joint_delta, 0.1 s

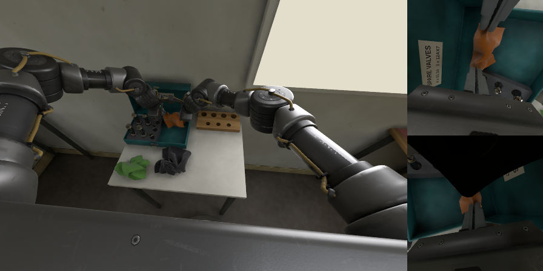R joints 77 -13 -103 47 -38 -9 51, 654 173 113, 39 45 -80, 90 0 43, 2. L joints 91 33 -118 87 -46 -17 52, 655 269 114, 43 -4 -90, -90 0 -43, 3. Torso joints 828. Base. Head 5 55. Camera 122 7 693, 57 5 -82, 9 -100 0

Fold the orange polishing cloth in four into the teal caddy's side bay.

R495503508514481500513498 L496507501515489505508497 B500500500 E500500
